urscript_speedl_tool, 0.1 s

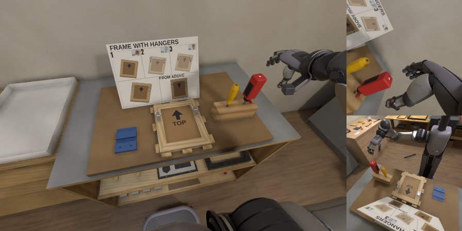R 328 271 383, 17 90 40, -19 -37 91, 68, tips 12 -1 104, 18 80 105, 4 80 105, -10 80 102. Base. Head -12 52. Camera 579, 0 79 62, 100 0 0

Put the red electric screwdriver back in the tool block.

speedl(in_tool([-0.001, -0.006, -0.002, -0.02, -0.04, 0.00]), a=5)
rq_move(38)
set_thumb([0.000, 0.000, 0.000])
set_index([0.000, 0.000, 0.000])
set_middle([0.000, 0.000, 0.000])
set_ring([0.000, 0.000, 0.000])
set_base([0.000, 0.000, 0.00])
set_head([0.00, 0.00])
